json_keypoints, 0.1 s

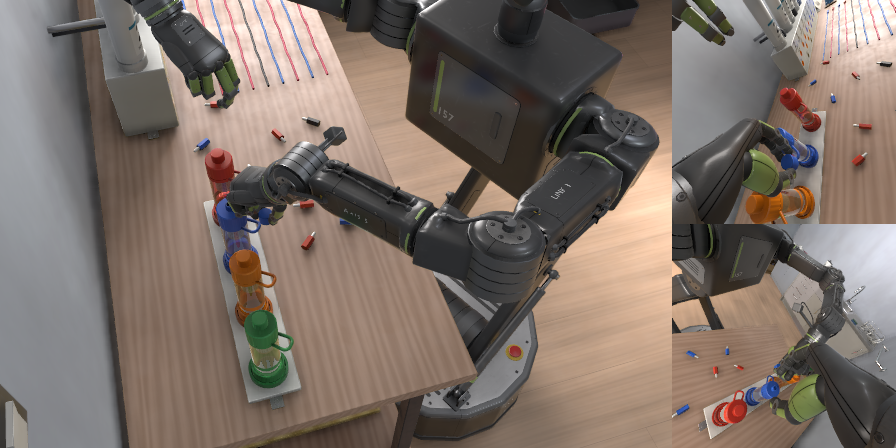R 401 -289 365, 0 0 -100, -17 99 0, 33, tips 15 23 124, 23 71 125, 7 71 125, -10 40 66, -21 39 60. L 428 -148 202, -1 1 -100, -18 98 1, 16, tips 15 -31 124, 24 -63 125, 5 -61 125, -10 -43 56, -22 -42 51. Base. Camera 810 429 1120, -40 -42 -81, -73 68 0
{"right": {"points": [401.2, -288.7, 484.6, 405.7, -314.6, 364.6, 396.7, -262.8, 364.6], "thumb": [15.1, 23.1, 124.3], "index": [23.4, 70.7, 125.2], "middle": [6.6, 70.6, 125.1], "ring": [-10.0, 40.4, 66.3], "little": [-21.2, 38.9, 59.8]}, "left": {"points": [428.8, -149.8, 322.5, 424.7, -130.4, 202.8, 431.0, -166.0, 202.2], "thumb": [14.7, -30.7, 123.8], "index": [23.6, -62.8, 124.8], "middle": [5.5, -60.9, 124.7], "ring": [-10.0, -43.1, 55.8], "little": [-21.8, -41.8, 50.9]}, "base": [0.0, 0.0, 0.000]}

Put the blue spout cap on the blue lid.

{"right": {"points": [401.4, -288.7, 484.2, 405.8, -314.5, 364.2, 396.8, -262.9, 364.3], "thumb": [14.9, 23.1, 124.3], "index": [23.4, 70.5, 125.2], "middle": [6.7, 71.2, 125.1], "ring": [-10.1, 40.4, 66.2], "little": [-20.9, 38.8, 59.8]}, "left": {"points": [445.8, -187.1, 336.1, 443.5, -175.5, 216.2, 447.3, -196.4, 216.0], "thumb": [16.1, -46.6, 118.9], "index": [22.5, -54.9, 122.7], "middle": [6.2, -54.7, 122.4], "ring": [-10.3, -42.5, 56.0], "little": [-21.1, -41.0, 51.7]}, "base": [-0.1, 0.1, 0.000]}
